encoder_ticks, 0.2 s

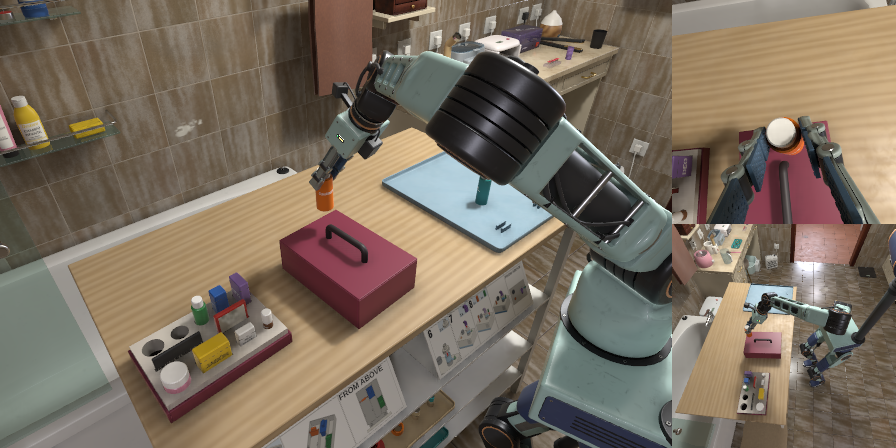R joints -56 51 -89 115 -97 -53 -59, 593 -69 222, 54 -8 -84, -14 -99 0, 37. Torso joints 382. Base. Camera 126 610 706, 44 -67 -60, -85 -53 -3
1415,2629,1034,3354,945,1442,1381,37,382,0,0,2048

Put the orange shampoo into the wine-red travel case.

1363,2642,1041,3333,940,1446,1418,27,382,0,0,2048
